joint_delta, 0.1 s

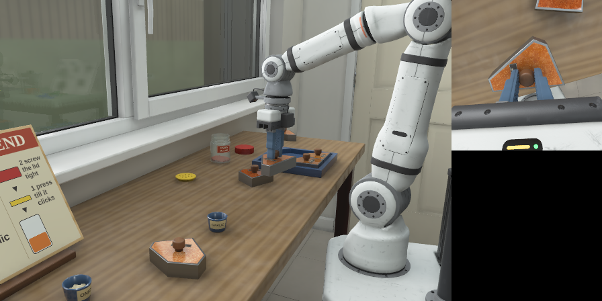R joints 23 -15 129 1 66 3, 325 -108 126, 1 1 -100, -44 -90 -1, 23. Torso joints 358. Base. Camera 166 983 415, 25 -93 -25, -96 -26 1

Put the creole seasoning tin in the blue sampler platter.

R600526476495500254489
